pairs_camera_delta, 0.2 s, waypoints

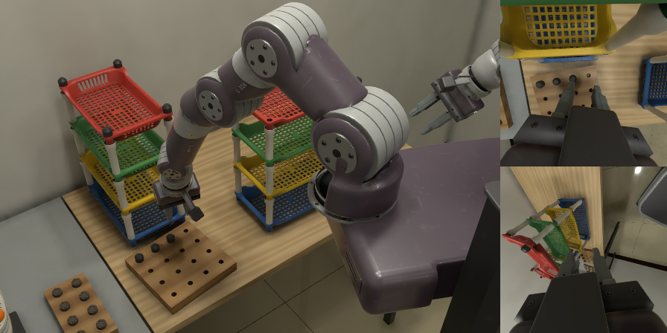R 369 -99 1185, -53 48 70, 48 85 -21, 35. L -170 104 1297, -9 53 84, 93 -27 26, 34. Base. Camera 1037, -2 -77 -64

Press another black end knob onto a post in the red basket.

R: position x=+0 y=+0 z=+0 rotation rx=+0.0 ry=+0.1 rz=-0.1 | L: position x=-17 y=+38 z=+20 rotation rx=-0.5 ry=-0.4 rz=-0.6 | base forward=+0 left=+0 turn_left=+0.0
